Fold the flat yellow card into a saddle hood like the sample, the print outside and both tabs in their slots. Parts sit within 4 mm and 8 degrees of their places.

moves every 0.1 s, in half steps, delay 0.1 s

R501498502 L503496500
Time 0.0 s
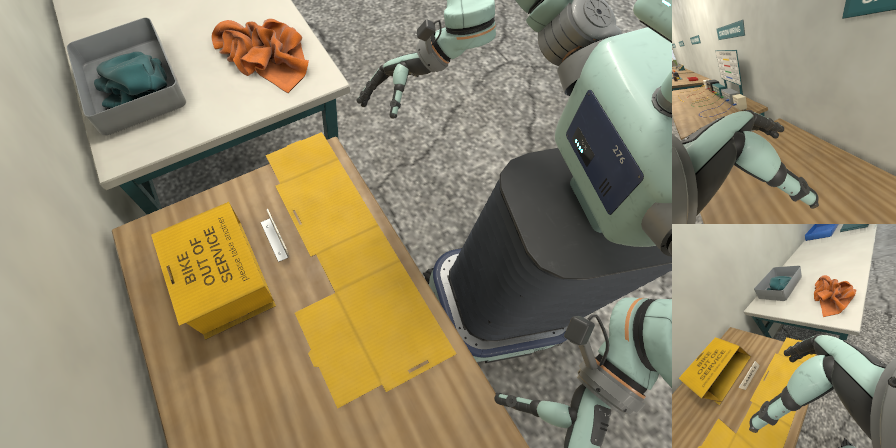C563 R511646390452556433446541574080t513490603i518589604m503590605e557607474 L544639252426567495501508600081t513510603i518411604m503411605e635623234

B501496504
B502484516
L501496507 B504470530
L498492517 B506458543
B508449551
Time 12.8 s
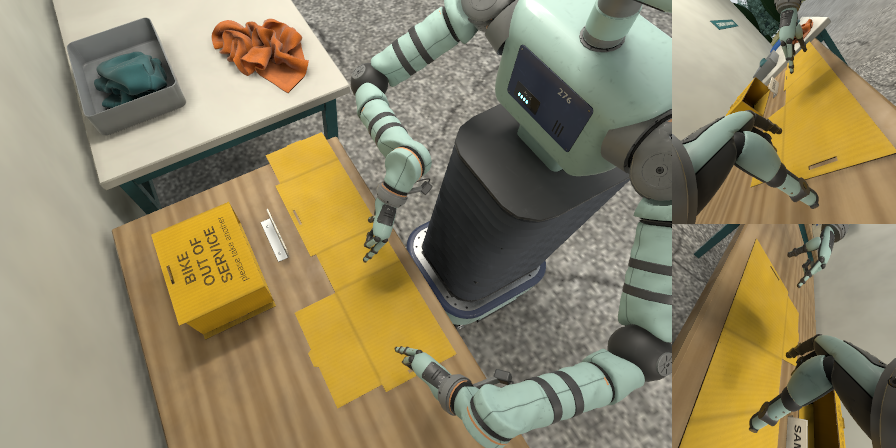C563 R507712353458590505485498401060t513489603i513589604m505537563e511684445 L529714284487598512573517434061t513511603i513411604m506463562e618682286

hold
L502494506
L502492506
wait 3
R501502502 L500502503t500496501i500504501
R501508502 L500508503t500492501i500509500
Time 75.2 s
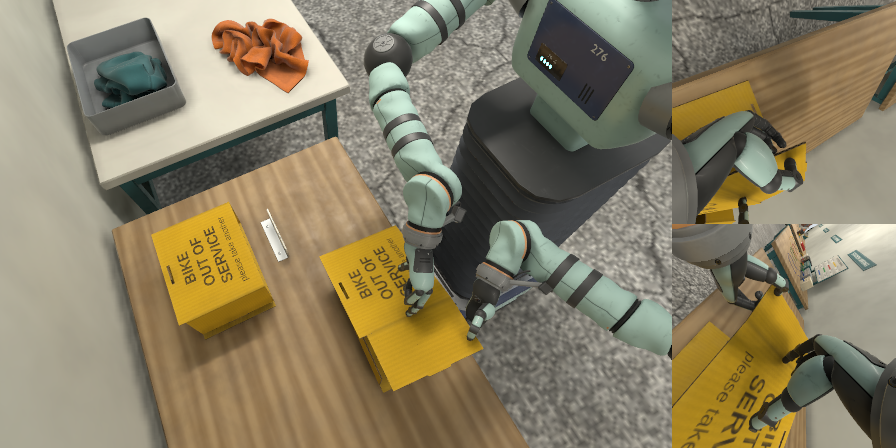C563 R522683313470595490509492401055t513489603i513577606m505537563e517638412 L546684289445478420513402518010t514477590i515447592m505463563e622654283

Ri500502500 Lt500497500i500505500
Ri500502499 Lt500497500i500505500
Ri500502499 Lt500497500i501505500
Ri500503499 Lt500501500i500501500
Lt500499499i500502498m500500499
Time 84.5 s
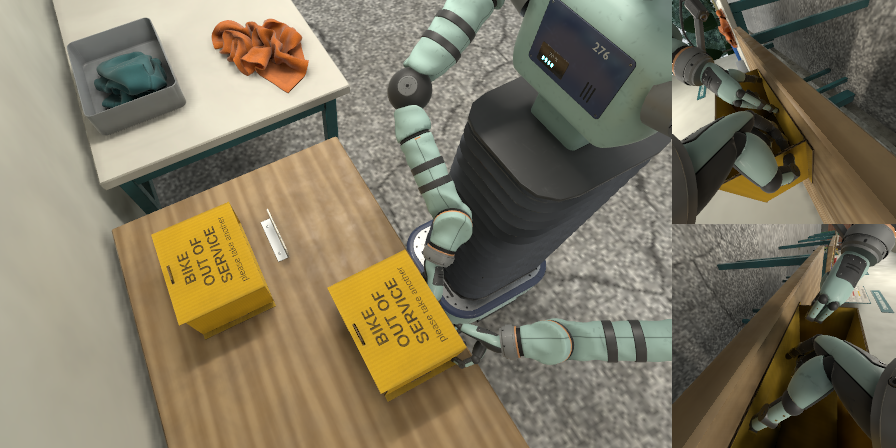C563 R529726321434573483524499403059t513489603i513586604m505537563e529659412 L546722290431548447560498420000t515472590i517460590m505461553e653665293

Li500505497
Rt512511503
hold
Rt511511503
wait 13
Li500504498
hold
hold
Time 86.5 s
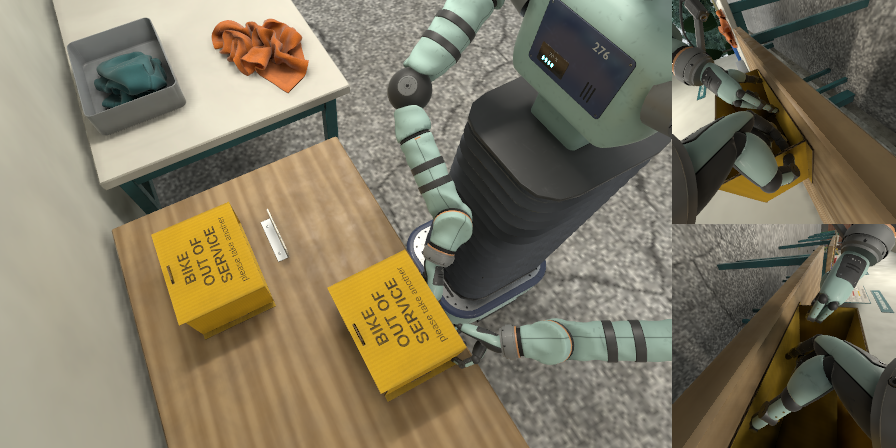C563 R529726321434573483524499403059t513490603i513586605m505537563e529659412 L546722290431548447560498420000t515472590i517460590m505461553e653665293

Li500505497
Rt511510503
hold
L498500501t504489494i501504498
hold
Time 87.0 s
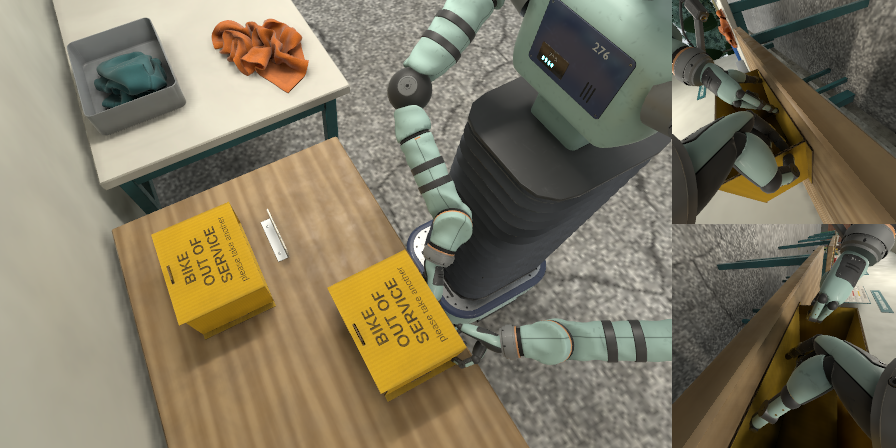C563 R529726321434573483524499403058t513490603i513586605m505537563e529659413 L546722290431549447560498420000t515472590i516459590m505461553e653665293

hold
Li500505497
Lt502494497i500503498
L498498501t499500500i499500500m500500501
Rt511509502 Lt500501500i500499500m500500501
Lt501501500i500498501m500500501
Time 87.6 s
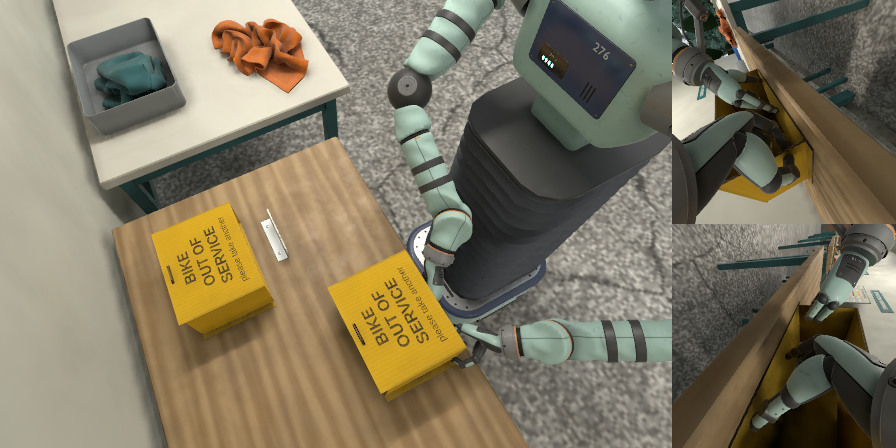C563 R529726321434573483524499403058t513490603i513586605m505537563e529659413 L546722290431548447560498420000t514473591i517460590m505461553e653665293

Lt501502500i500497501m500501500
Lt501503500i500497501m500500499
Lt499508499i499487500m500502503
Lt499510499i498484500m500501504
Lt499507500m500502508
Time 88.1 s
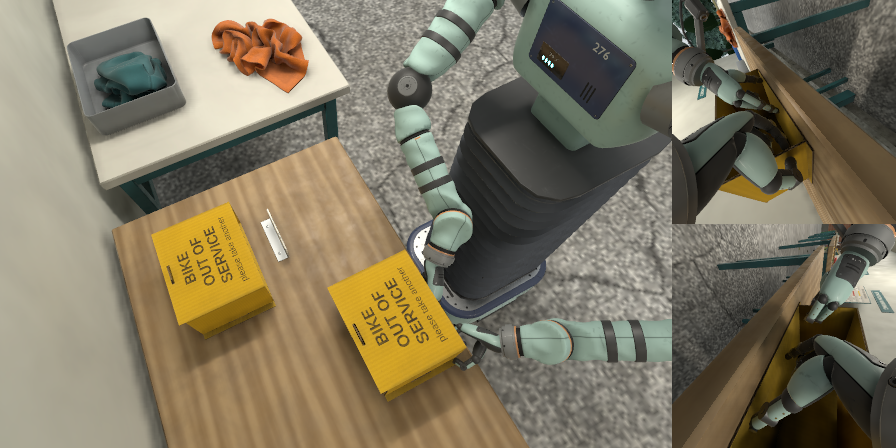C563 R529726321434573483524499403059t513489603i513586605m505537563e529659413 L546722290431549447560498420010t515479590i517451591m505462554e653665293

L497498497t500502500i498493500m500501505
Rt510509503 Lt500497500i498498500m500500505
hold
hold
hold
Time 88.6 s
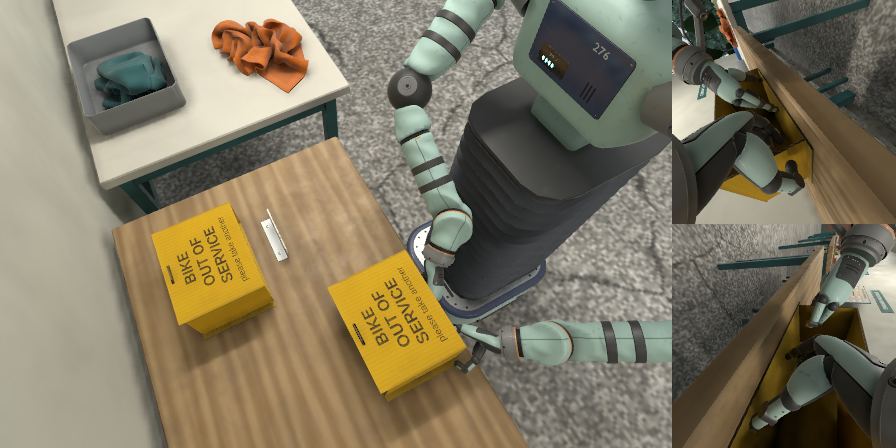C563 R529726321434573483524499403059t513490603i513585605m505537563e529659413 L545722289431549447560498420016t514480590i514441591m505463562e653665293

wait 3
R495498504e496492498 L513488513t499505500i499495500
R499484506e489486499 L529478525t498509501i499489500
R524470514 L535472526t499513507i499484507
R553458523t504504501i500502500 L535468523t499516511i499483513
R567452527500498500500t495496499i497511498 L537462519t500514511i500490511
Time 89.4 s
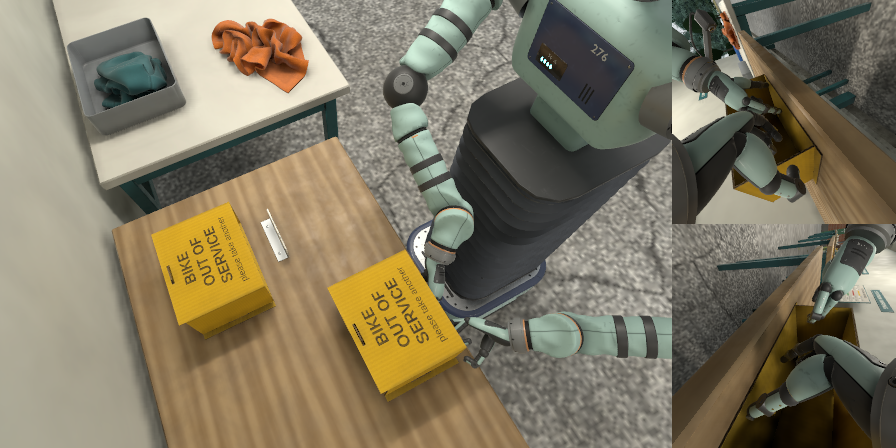C563 R530724322435574483524499403048t520496605i516576607m505537563e527657413 L549720292431549447560498420025t513486591i513434592m505463562e659663293

R567454525500496500500t492493498i497513497e497498503 L536462512t500509507
R568454522500494500500t492493498e500498497 L534462503i500499501
R562458518i499505498e505502496 L530464498
R539476512500498500500 L518476500
Ri499501500
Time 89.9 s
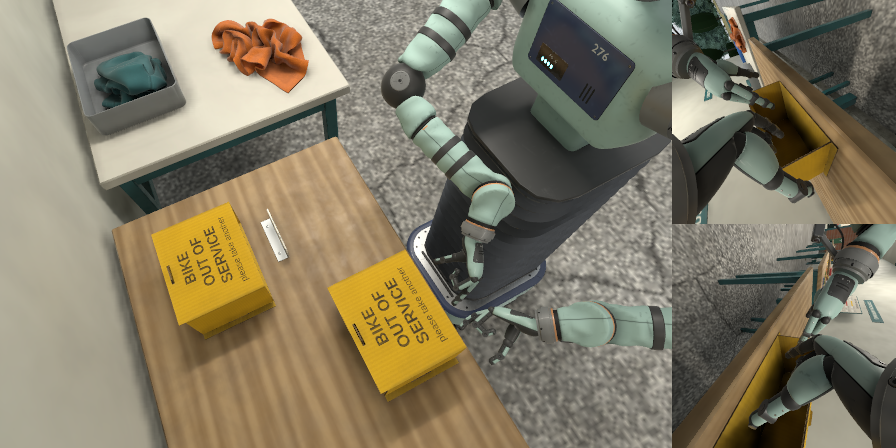C563 R549711328436574481527499404059t514491604i514588604m505537563e526658414 L560709295431549447560498420048t513502604i513420604m505463562e668654292

Rt499499500
hold
R500496503
hold
L503496503
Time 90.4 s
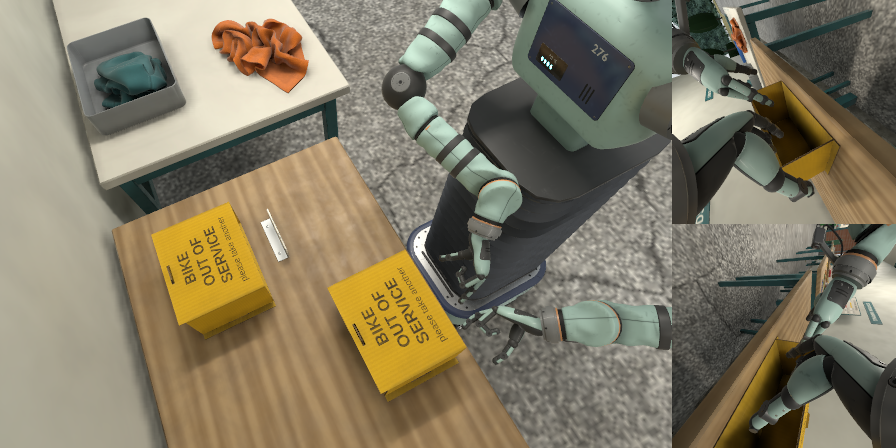C563 R551710328436574481528499404061t513489603i513589604m505537563e526658414 L560708295431549447560498420048t513502604i512419604m505463562e669653292

hold
hold
hold
hold
hold
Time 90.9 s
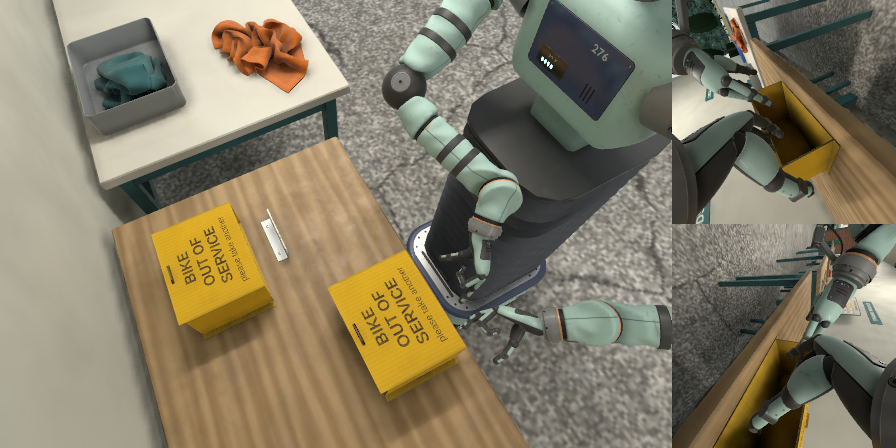C563 R551710328436574481528499404061t513489603i513589604m505537563e526658414 L560708295431549447560498420048t513502604i512419604m505463562e669653292

hold
hold
hold
hold
hold
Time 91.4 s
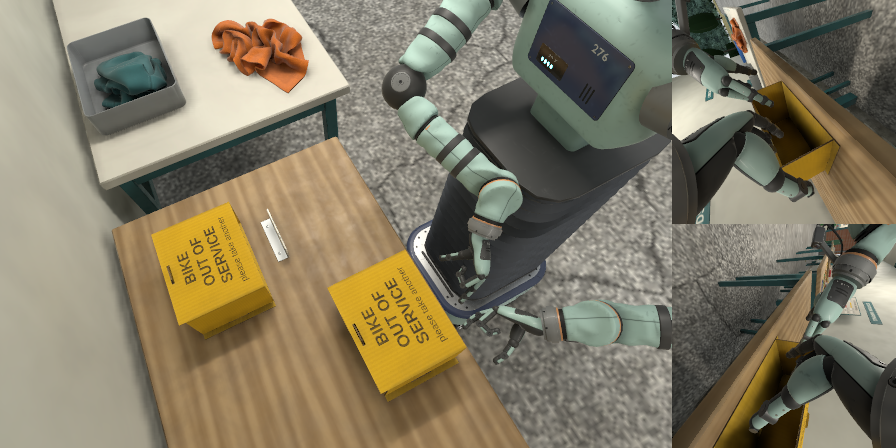C563 R551710328436574481528499404061t513489603i513589604m505537563e526658414 L560708295431549447560498420048t513502604i512419604m505463562e669653292

done
